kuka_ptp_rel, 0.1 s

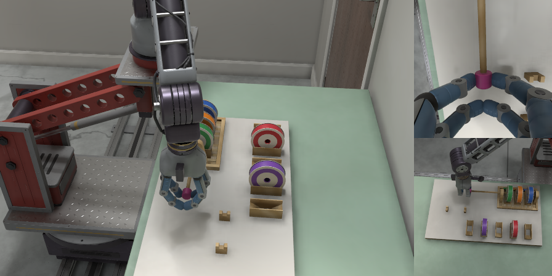R joints 75 44 89 0 49 -75, 447 -601 85, 0 2 -100, 100 0 0, 14, tips 18 -14 146, 18 16 146, -18 6 143, -18 -5 143. Torso joints 404. Base. Camera 572 -1351 862, -8 78 -63, 100 10 -1

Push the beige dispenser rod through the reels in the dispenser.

PTP_REL {A1 -0.25, A2 -1.16, A3 2.39, A4 0.01, A5 -1.23, A6 0.24}
GRIP(0.0)
